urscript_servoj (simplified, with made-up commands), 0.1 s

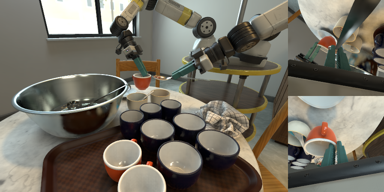R joints 52 54 47 92 -17 61 -118, 583 -233 130, -11 55 -83, -92 -37 -12, 8. L joints 43 59 57 121 -22 5 -42, 582 -60 154, 26 -77 -59, 84 48 -25, 7. Camera 1130 234 324, -69 -60 -40, -65 76 1
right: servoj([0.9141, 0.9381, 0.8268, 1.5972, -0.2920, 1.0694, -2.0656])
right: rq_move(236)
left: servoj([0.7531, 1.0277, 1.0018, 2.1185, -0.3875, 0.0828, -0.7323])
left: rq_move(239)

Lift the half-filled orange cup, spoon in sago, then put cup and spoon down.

right: servoj([0.9166, 0.9375, 0.8291, 1.5981, -0.2907, 1.0679, -2.0683])
right: rq_move(255)
left: servoj([0.7039, 1.0168, 1.0278, 2.0677, -0.3745, 0.1686, -0.7182])
left: rq_move(255)
